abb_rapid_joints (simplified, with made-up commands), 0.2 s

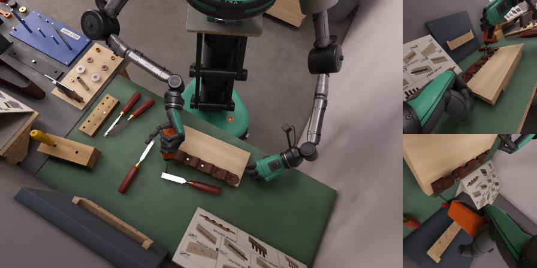R joints 28 49 -60 118 -31 -61 -10, 520 -196 987, 77 -62 -11, 59 78 -21, 25, tips 16 4 124, 19 55 113, 5 34 88, -9 25 76, -18 16 72. L joints 34 30 -34 65 98 -58 -62, 532 125 852, -3 -42 -91, -53 78 -34, 0, tips 21 -44 81, 18 -48 124, 6 -44 74, -10 -40 66, -22 -39 60. Torso joints 342. Base. Camera 718 -74 1732, -33 2 -94, -6 100 4
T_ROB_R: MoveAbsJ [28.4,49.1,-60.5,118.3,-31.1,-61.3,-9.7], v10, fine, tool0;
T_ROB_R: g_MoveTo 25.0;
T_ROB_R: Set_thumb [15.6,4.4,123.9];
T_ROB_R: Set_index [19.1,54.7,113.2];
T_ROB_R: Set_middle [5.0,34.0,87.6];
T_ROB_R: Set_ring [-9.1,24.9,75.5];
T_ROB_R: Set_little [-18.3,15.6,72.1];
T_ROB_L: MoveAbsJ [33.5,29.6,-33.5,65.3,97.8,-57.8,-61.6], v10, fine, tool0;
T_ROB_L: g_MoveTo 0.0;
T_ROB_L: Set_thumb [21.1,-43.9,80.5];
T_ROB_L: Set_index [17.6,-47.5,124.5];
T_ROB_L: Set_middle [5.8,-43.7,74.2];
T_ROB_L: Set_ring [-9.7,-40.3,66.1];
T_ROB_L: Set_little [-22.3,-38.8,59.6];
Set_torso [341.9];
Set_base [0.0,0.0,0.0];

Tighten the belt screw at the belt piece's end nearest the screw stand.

T_ROB_R: MoveAbsJ [28.6,49.1,-60.5,118.2,-29.2,-61.2,-10.3], v30, fine, tool0;
T_ROB_R: g_MoveTo 20.1;
T_ROB_R: Set_thumb [12.6,4.9,123.6];
T_ROB_R: Set_index [19.9,46.6,110.3];
T_ROB_R: Set_middle [5.3,34.0,80.7];
T_ROB_R: Set_ring [-8.0,26.1,70.4];
T_ROB_R: Set_little [-16.4,16.1,72.1];
T_ROB_L: MoveAbsJ [33.7,29.5,-33.6,65.0,97.8,-57.9,-61.7], v10, fine, tool0;
T_ROB_L: Set_thumb [21.1,-44.1,80.6];
T_ROB_L: Set_index [16.8,-47.9,124.3];
T_ROB_L: Set_middle [5.8,-43.8,74.3];
T_ROB_L: Set_ring [-9.5,-40.0,66.3];
T_ROB_L: Set_little [-22.2,-39.0,60.0];
Set_base [0.1,0.0,0.0];
